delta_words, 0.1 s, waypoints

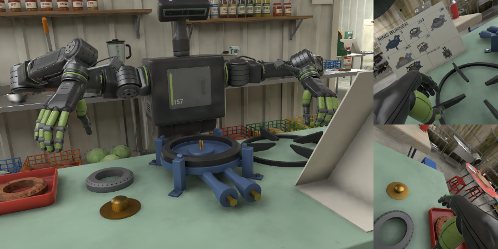R -276 207 715, -1 100 -2, -21 -2 -98, 96, tips 15 -23 117, 21 116 118, 4 117 119, -12 117 115, -28 114 95. L 367 250 930, -16 97 -21, -31 15 94, 32, tips 15 -23 124, 21 -71 125, 4 -70 125, -12 -71 121, -27 -73 110. Base. Camera 325, -1 25 97, 100 5 0

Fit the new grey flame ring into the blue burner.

R right 15 down 2 away 5 ccw 2 close 1t500500500i500500500m500500500r500500499l500500500 L right 0 tipaway 0 open 1t500500500i500500500m499499500r500499500l500500500 B500500500
